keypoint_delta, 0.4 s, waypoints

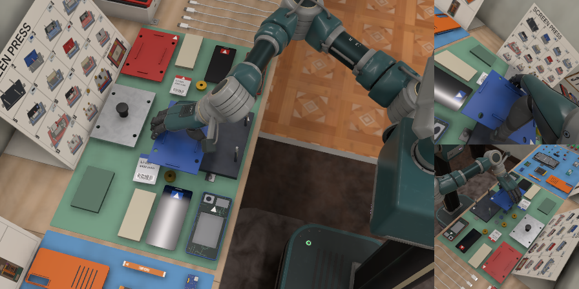R -63 954 547, -2 100 0, -97 -2 26, 96, tips 16 -17 120, 21 114 120, 4 113 122, -12 113 118, -28 106 101. Base. Camera 1051, 2 87 49, 100 -2 0

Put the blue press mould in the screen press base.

R577496536503499500503502499t498516503i500491503m501494501r500496502l500501500 B500500500
